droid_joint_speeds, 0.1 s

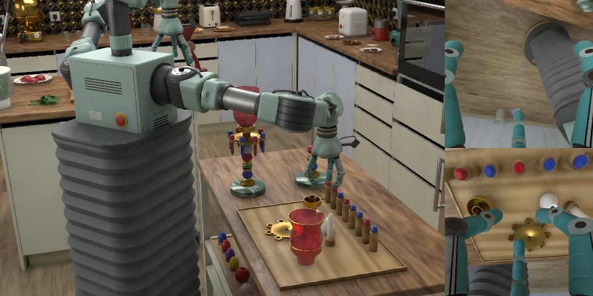R joints 104 99 -117 111 -126 94 -25, 290 -553 150, 0 -1 -100, -98 -19 0, 50, tips 0 -33 147, 29 16 146, -28 17 146. L joints 117 33 -86 103 -109 127 -61, 432 135 449, 0 0 -100, 0 -100 0, 142, tips 0 82 147, 71 -41 147, -71 -41 147. Torso joints 493. Base. Camera -1266 -1237 883, 77 53 -34, 55 -83 -4

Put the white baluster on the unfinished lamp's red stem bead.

[-0.10, 0.30, -0.21, -0.20, 0.10, -0.42, -0.28, 0.65, 0.000, 0.000, 0.000, 0.000, 0.000, 0.000, 0.000, 0.000, 0.000, 0.00, 0.00, 0.00, -0.01, 0.00, 0.00, -0.01, 0.00, 0.000, 0.000, 0.000, 0.000, 0.000, 0.000, 0.000, 0.000, 0.000, 0.000, 0.000, 0.000, 0.00]
